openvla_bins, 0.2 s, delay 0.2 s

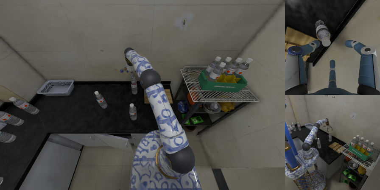R -97 -201 882, -4 32 95, -10 -94 32, 75, tips 0 -46 147, 40 23 147, -39 23 147. Base. Head 0 52. Camera 850, 0 -62 -78

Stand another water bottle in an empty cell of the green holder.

131 132 133 128 128 128 136 128 128 128 128 128 128 128 128 128 128 128 128 128 128
